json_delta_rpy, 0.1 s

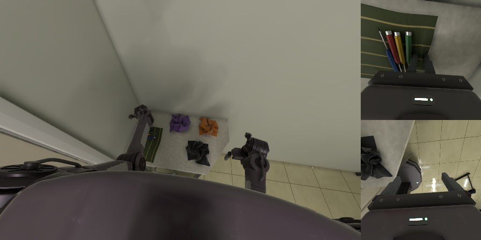R 346 -278 905, 0 0 -100, 0 -100 0, 110. L 514 306 814, 0 0 -100, 100 1 0, 18. Base. Head 9 57. Camera 123 10 1597, 53 8 -84, 15 -99 0

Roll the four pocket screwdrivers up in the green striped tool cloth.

{"left": {"position": {"x": -1.2, "y": 0.1, "z": 0.1}, "grip": 0.14}}
